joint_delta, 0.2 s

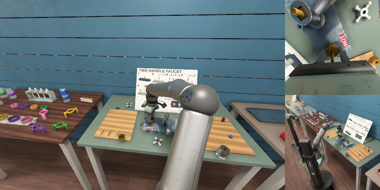R joints -103 -32 -128 97 -28 64 142, 439 -325 70, 0 0 -100, -36 93 0, 42. Torso joints 377. Base. Camera 4 94 595, 68 -54 -49, -62 -79 0

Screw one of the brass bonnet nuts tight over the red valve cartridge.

R500500500500500500500515 B500500500
